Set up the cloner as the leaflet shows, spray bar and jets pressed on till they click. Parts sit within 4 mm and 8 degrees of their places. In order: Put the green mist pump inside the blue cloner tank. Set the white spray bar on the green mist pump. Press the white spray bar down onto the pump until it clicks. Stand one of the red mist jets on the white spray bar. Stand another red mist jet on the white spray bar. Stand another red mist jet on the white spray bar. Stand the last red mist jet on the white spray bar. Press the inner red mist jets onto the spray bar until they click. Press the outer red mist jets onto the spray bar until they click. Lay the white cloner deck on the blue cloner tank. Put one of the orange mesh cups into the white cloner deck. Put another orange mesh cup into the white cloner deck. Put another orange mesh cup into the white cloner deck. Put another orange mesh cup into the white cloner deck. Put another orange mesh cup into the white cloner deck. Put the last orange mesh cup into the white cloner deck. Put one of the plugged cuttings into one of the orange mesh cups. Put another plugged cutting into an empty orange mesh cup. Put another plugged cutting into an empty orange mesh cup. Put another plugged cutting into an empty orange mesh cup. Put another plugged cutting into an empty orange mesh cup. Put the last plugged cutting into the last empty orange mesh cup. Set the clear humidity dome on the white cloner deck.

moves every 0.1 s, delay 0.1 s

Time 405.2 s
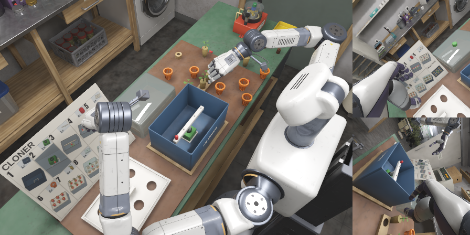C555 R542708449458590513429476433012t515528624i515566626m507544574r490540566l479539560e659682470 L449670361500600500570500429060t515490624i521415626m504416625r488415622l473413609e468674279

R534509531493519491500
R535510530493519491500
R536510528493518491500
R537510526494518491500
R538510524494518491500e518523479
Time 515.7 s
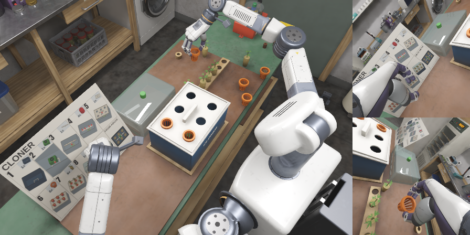C555 R521702486500600500410500456041t515518624i524574625m507574625r490541557l479541552e606666454 L445700351501600498552497414029t515475625i523431625m507432625r490460566l479461559e449687257

R487481445499497500500
R487486443499497500500
R486489443499497500500r500502499
R486490441500496500500e500489497
R486491442500496500500e496487496
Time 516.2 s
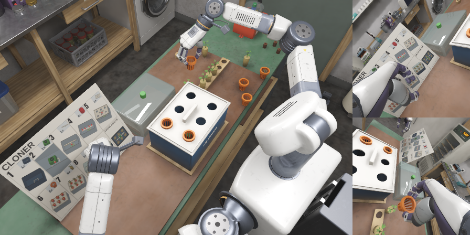C555 R514692457500600500413500451041t515518624i524574625m507574625r490542556l478542551e610659452 L445700351501600498552497414029t515475625i523431625m507432625r490460566l479461559e449687257

R486492442499497500500e493487496
R486492442499497500500e490488496
R486491442499497500500e486486495
R486493443500497500500e484485494
R486495442500497500500e481484493
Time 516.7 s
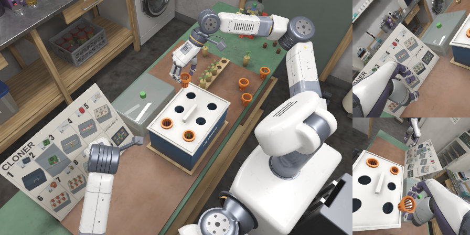C555 R508689432501600500416501446041t515518624i524574625m507574625r490543556l478542550e606653450 L445700351501600498552497414029t515475625i523431625m507432625r490460566l479461559e449687257

R489508452500497500500
R493527471
R498534489
R500523499499500501500
hold
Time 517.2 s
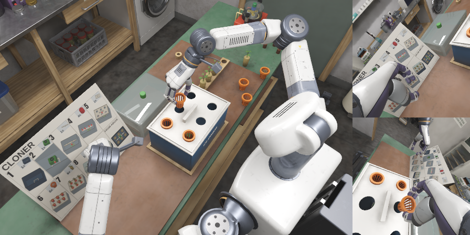C555 R503696413501600500418501443041t515518624i524574625m507574625r490543556l478542550e600652450 L445700351501600498552497414029t515475625i523431625m507432625r490460566l479461559e449686257

hold
hold
hold
hold
R499508500
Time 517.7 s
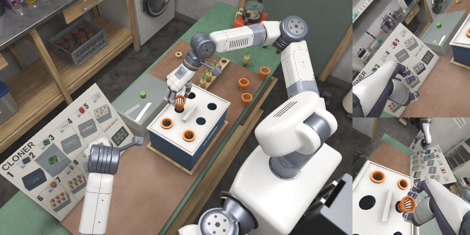C555 R503697413500600500418500443041t515518624i524574625m507574625r490543556l478542550e600653450 L445700351501600498552497414029t515475625i523431625m507432625r490460566l479461559e449686257

R499517498e498503501
R499524497e498506502
R500524499e499507502
R500521500e499507502
R500515500
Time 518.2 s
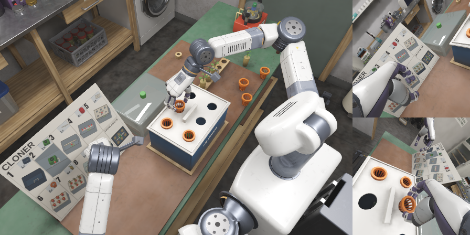C555 R503705412500600500418500443041t515518624i524574625m507574625r490543556l478542550e599655450 L445700351501600498552497414029t515475625i523431625m507432625r490460566l479461559e449687257

R500508500
hold
hold
Rt501507499i499496499m500497499
Rt500502500i500499500m500499500
Rt500499500i500501500m500501500
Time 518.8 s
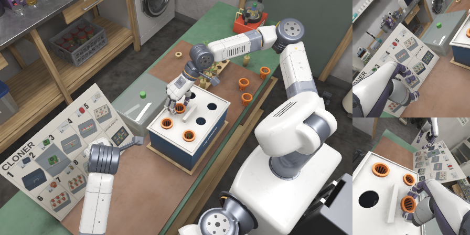C555 R503709412500600500418500443041t515518624i524574625m507574625r490543556l478542550e599656451 L445700351501600498552497414029t515475625i523431625m507432625r490460566l479461559e449687257

Rt500497500i500503500m500503500
Rt500495500i500505500m500505500
Rt500492500i500509500m500509500r500498504l500498504
Rt500492500i500507500m500507500l500499503
Rt500496500m500505500r500498507l501498505
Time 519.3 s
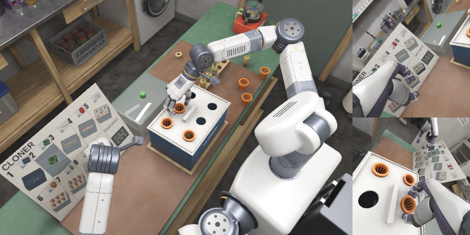C555 R503709412500600500418500443052t515512624i524580625m507580625r490542557l478541551e599656451 L445700351501600498552497414029t515475625i523431625m507432625r490460566l479461559e449687257

Rt501500500m500503500r500500504
Rr500500502l500500502
R500497500t500501500r500500502l500500502
R500479500r500500502
R503462503m500499500r500500502
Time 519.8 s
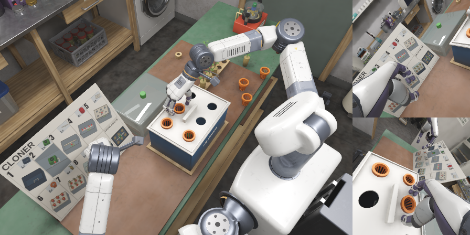C555 R503708412500600500418500443060t515509624i524584625m507585625r490541564l478540557e599656451 L445700351501600498552497414029t515475625i523431625m507432625r490460566l479461559e449687257

R517463513500502500500r500500502l500500502e522490498
R534477526500505500500e540498500
R546492536500507500500e553507501
R550501538500507500500l501500501e556515500
R550505538500508499500e555519498
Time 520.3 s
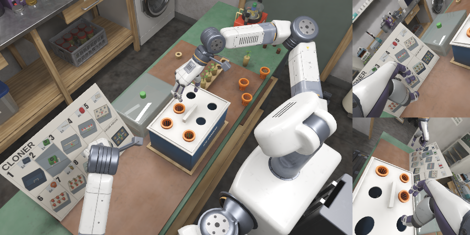C555 R516696422500600500414500449060t515509624i524584625m507585625r490541566l478539559e618656450 L445700351501600498552497414029t515475625i523431625m507432625r490460566l479461559e449687257

R549505538500508499500e553522495
R549504538500507499500e550520491
R549504538500507500500
R549504538500507500500
R549505538500508499500
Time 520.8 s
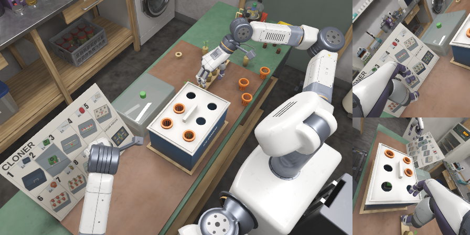C555 R540698441499600500408499460060t515509624i524584625m507585625r490541566l479539560e643667446 L445700351501600498552497414029t515475625i523431625m507432625r490460566l479461559e449687256

R549505538500508499500
R549505538500508499500
R548506538501507499500
R548508538501507499500
R547513537500507500500
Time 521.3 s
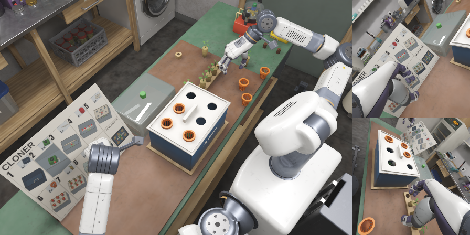C555 R564701459500600500404500473060t515509624i524584625m507585625r490541566l479539560e658678437 L445700351501600498552497414029t515475625i523431625m507432625r490460566l479461559e449687256

R544522534500507500500
R534536526500506500500
R521549517501505499500
R509557508
R503557503
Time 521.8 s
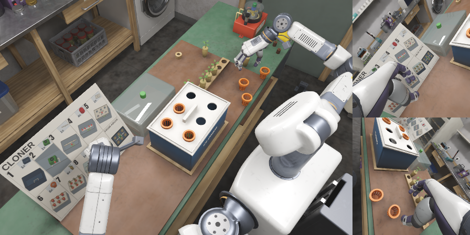C555 R580717472500600500402500482060t515509624i524584625m507584625r490541566l479539560e667684430 L445700351501600498552497414029t515475625i523431625m507432625r490460566l479461559e449687257

R500538500500501500500
R500516499
hold
hold
R500500500
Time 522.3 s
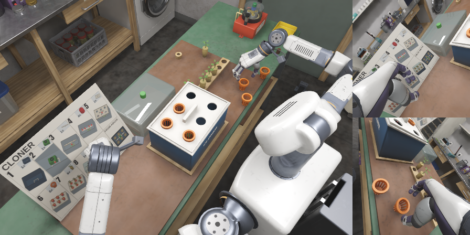C555 R581730472500600500401500484060t515509624i524584625m507584625r490541566l479539560e668685429 L445700351501600498552497414029t515475625i523431625m507432625r490460566l479461559e449687257

R500506500
R500517498
R500522497
R500519498
R500511500
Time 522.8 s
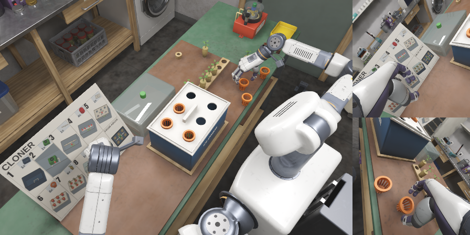C555 R581736471500600500401500484060t515509624i524584625m507584625r490541566l479539560e668685429 L445700351501600498552497414029t515475625i523431625m507432625r490460566l479461559e449687257

hold
hold
hold
Rt500505500i500494500m500495500
hold
Rt500505500i500495500m500495500
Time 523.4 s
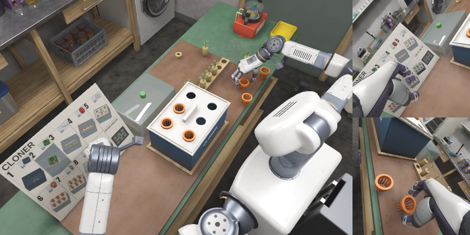C555 R581738471500600500401500484052t515513624i524579625m507581625r490541566l479539560e668685429 L445700351501600498552497414029t515475625i523431625m507432625r490460566l479461559e449687257

Rt500504500i500495500m500495500
Rt500504500i500495500m500495500
Rt500504500i500495500m500495500
Rt500499500i499500500m500495500
Rt501500500i499500500m499500500
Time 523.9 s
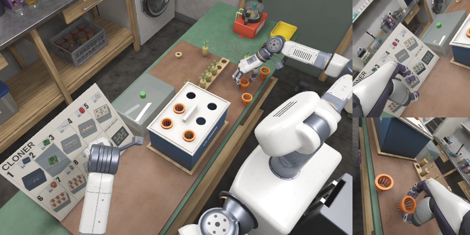C555 R581738471500600500401500484044t515516624i524574625m507574625r490541566l479539560e668685429 L445700351501600498552497414029t515475625i523431625m507432625r490460566l479461559e449687257

Rt500505500i500498500m500499500r500500499l500500499
Rt500511498i500495499m500498499r500500497l500500497
R500497500t500510499m500497499
R500483500i499495499m500495499r500500497l501500497
R500466500500499500500r500500497
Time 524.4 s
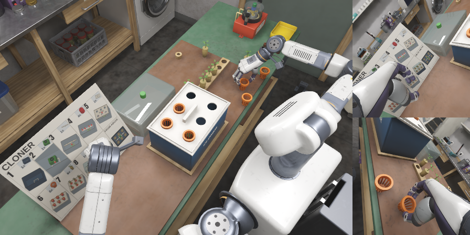C555 R581736471500600500401500484041t515518624i524574625m506574625r490541563l479539557e668685429 L445700351501600498552497414029t515475625i523431625m507432625r490460566l479461559e449687257

R500451500l501501498
R499444499500498500500m500496499r500500497l500500498
R496441496500497500500
R493443491500496500500t501509499r500501497l500500498
R485451481500495500500
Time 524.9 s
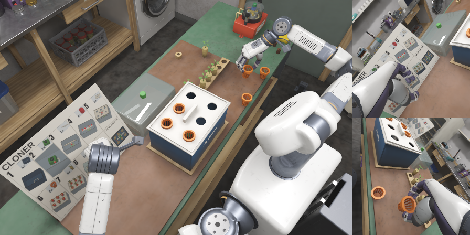C555 R580710470500600500402500480041t515518624i523574625m506574625r490541559l479540554e665683432 L445700351501600498552497414029t515475625i523431625m507432625r490460566l479461559e449687257

R477459470499494500500
R469470461499493499500r499501498l500501498
R466477457500492499500
R464484455500492500500
R464488454500493501500e481485512
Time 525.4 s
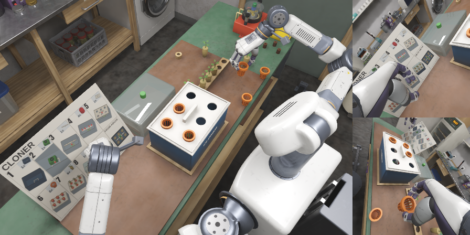C555 R567695454501600500405501470041t515518624i523574625m506574625r490542556l478541551e660679437 L445700351501600498552497414029t515475625i523431625m507432625r490460566l479461559e449687257

R464491453499493500500e478481513
R464492453499493500500
R464493453499493500500
R463493453500493501500
R463493453500493501500e464477513
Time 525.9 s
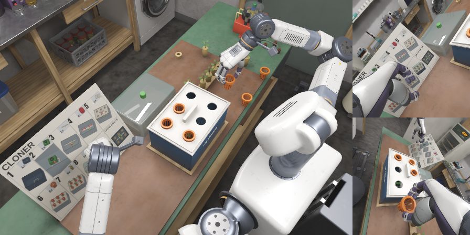C555 R548691429501600500410501457041t515518624i523574625m506574625r490542556l478541551e645669445 L445700351501600498552497414029t515475625i523431625m507432625r490460566l479461559e449686257

R463493453500493501500e461475511
R464492453499493500500e457473509
R464493453499493500500
R463495453499493501500
R466501457500493501500
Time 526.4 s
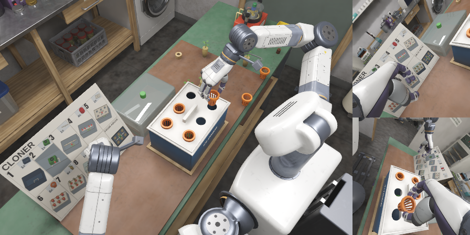C555 R530687406501600500415501447041t515518624i523574625m506574625r490542556l478541551e623656450 L445700351501600498552497414029t515475625i523431625m507432625r490460566l479461559e449686257

R477518470e467492502
R488533485e485503503
R497529496
R501514500
hold
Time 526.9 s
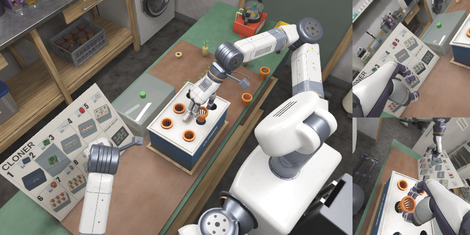C555 R523697398500600500417500444041t515518624i523574625m506574625r490542556l478541551e614656451 L445700351501600498552497414029t515475625i523431625m507432625r490460566l479461559e449686257

R500500499500499500500
hold
hold
hold
R500508500
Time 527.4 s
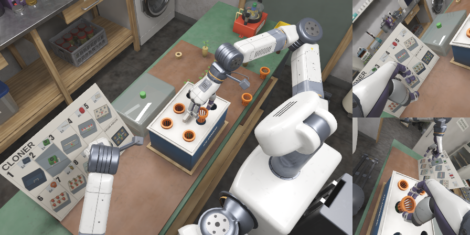C555 R523697398500600500418500443041t515518624i523574625m506574625r490542556l478541551e614656451 L445700351501600498552497414029t515475625i523431625m507432625r490460566l479461559e449686256

R500517499
R500524499
R500525500
R500521500
R500515500
